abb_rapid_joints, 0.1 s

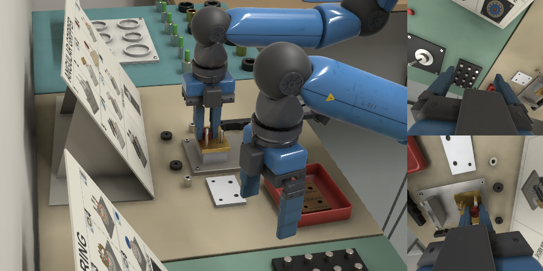R joints -6 16 80 0 -96 -84, 535 -168 64, 0 0 -100, 100 0 0, 21. L joints 0 18 95 0 -114 14, 534 217 162, 0 0 -100, 24 -97 0, 94. Torso joints 803. Base. Camera 819 961 770, -20 -83 -52, -98 22 4
T_ROB_R: MoveAbsJ [-6.0,16.2,80.3,0.1,-96.3,-84.2], vmax, fine, tool0;
T_ROB_R: g_MoveTo 20.7;
T_ROB_L: MoveAbsJ [0.2,18.1,95.3,0.2,-113.6,13.8], vmax, fine, tool0;
T_ROB_L: g_MoveTo 94.0;
Set_torso [802.6];
Set_base [0.0,0.0,0.0];

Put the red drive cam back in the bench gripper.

T_ROB_R: MoveAbsJ [-5.9,16.3,80.1,0.1,-96.2,-84.2], vmax, fine, tool0;
T_ROB_R: g_MoveTo 35.7;
Set_base [-0.1,0.1,0.0];
